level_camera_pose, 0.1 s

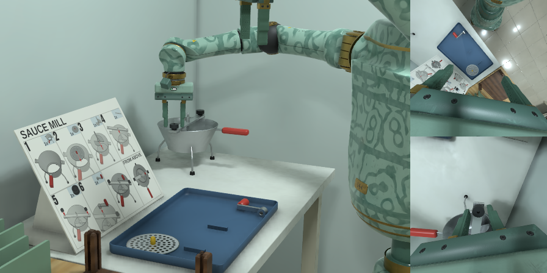R -86 450 1898, 0 100 -1, -100 0 1, 38. L 105 141 1405, 0 100 0, 23 0 -97, 110. Base. Camera 612, 0 25 97, 100 -1 0
R478613725500600499400500501038 L526535601500600500523500403110 B500500500

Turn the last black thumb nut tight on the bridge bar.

R479613725500600500400500507038
